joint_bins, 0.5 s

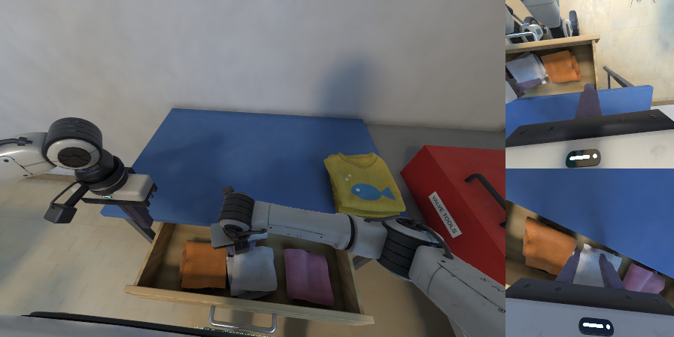R joints 50 4 -85 94 -134 92 70, 345 63 731, 8 3 -100, 28 -96 -1, 47. L joints 69 73 -78 129 80 -88 -122, 338 295 868, 0 0 -100, -3 100 0, 0. Torso joints 353. Base. Head 6 49. Camera 148 8 1319, 66 7 -75, 10 -99 0

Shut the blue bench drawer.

133 131 140 149 141 153 149 110 128 128 128 128 128 128 128 0 128 128 128 128 128 128
